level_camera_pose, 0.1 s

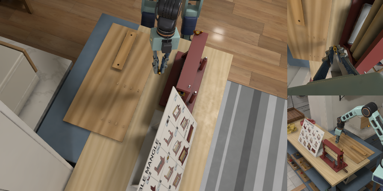R 113 937 548, -2 97 -23, 99 6 14, 15. Base. Camera 1108, 5 91 41, 100 -5 0
R528734387498597477599506514015 B500500500

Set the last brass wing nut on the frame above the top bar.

R532728383498596474595510528007
